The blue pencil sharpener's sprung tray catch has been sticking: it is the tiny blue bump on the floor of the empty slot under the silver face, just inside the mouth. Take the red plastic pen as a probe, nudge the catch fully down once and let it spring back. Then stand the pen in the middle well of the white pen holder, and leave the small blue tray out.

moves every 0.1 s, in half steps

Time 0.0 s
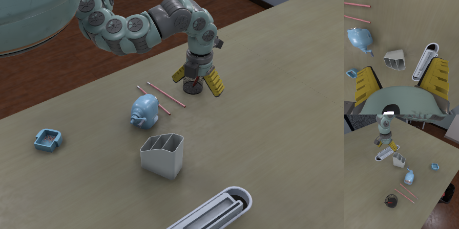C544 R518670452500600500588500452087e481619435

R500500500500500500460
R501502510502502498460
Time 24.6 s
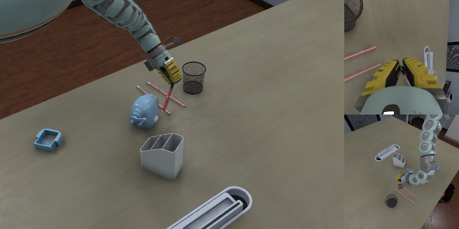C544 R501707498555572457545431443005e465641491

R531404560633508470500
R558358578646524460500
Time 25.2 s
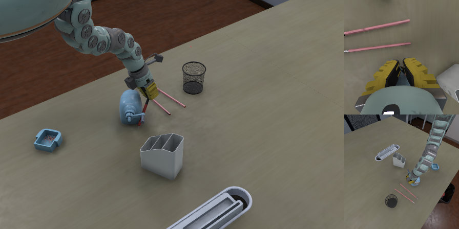C544 R483716501535593504561481423005e442646471

R665298341578578424500e410454426
R602336315555566435500e415456405
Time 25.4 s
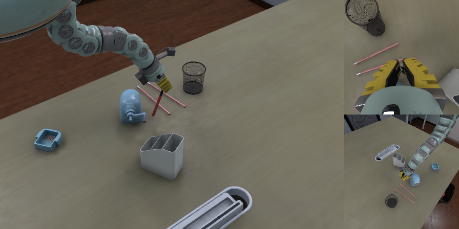C544 R497703494551585516542492410005e437643465

R536378329535548450500e419456403
R487424370520530469500
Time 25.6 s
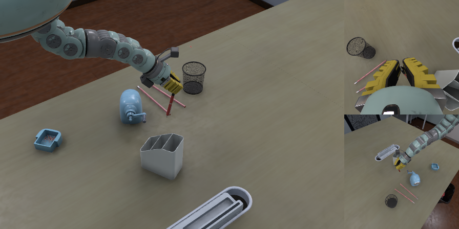C544 R503689475568572516524499403005e430638455

R472458405509520478500
R473460415503516479500
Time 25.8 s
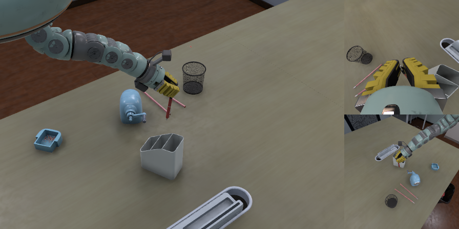C544 R501685468573567514518501402005e424634448

R468456418499514480500
R467456424495514480500
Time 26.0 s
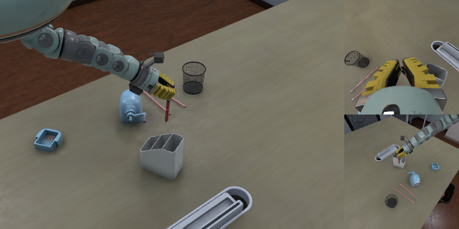C544 R499680459578562510513500401005e420629445

R470460436493512481500
R475470451494508485500
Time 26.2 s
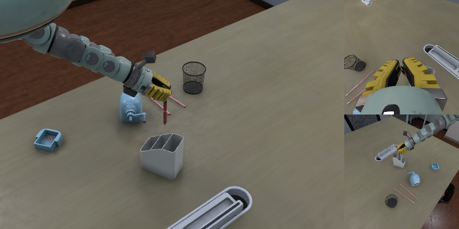C544 R496676452583556505508498400005e416624445

R481482466497504490500
R489492483
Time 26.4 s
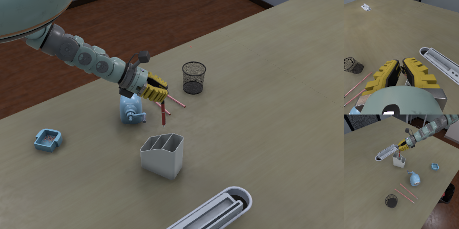C544 R493672447586552502506495400005e414622446

hold
hold
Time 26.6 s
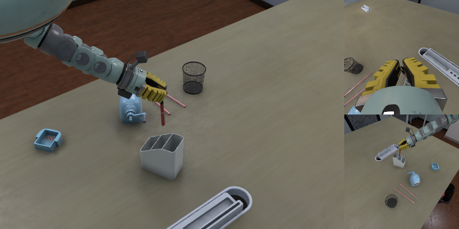C544 R493672446586551502505495400005e414621446

R500502498
hold
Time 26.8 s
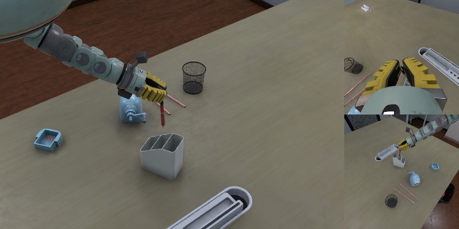C544 R493672446586551502505495400005e414621446

hold
R500502498
hold
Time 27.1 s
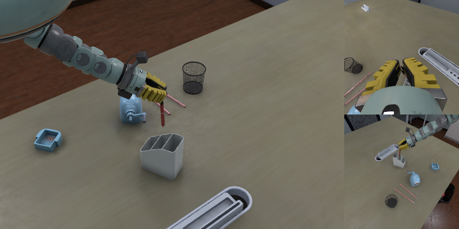C544 R493672446586551502505495400005e414621446

hold
hold
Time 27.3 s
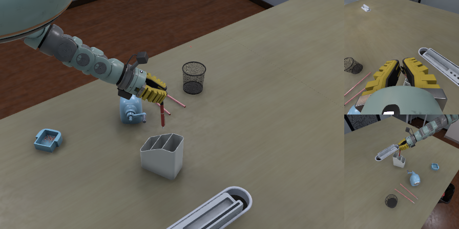C544 R493672446586551502506495400005e414621445

R505514491502502502500
R510530482503502504500
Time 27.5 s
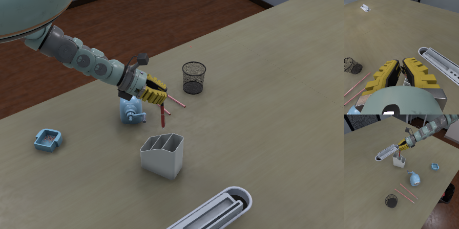C544 R493673445586551502505495400005e414622445

R511552478503500504500
R507570481503500504500
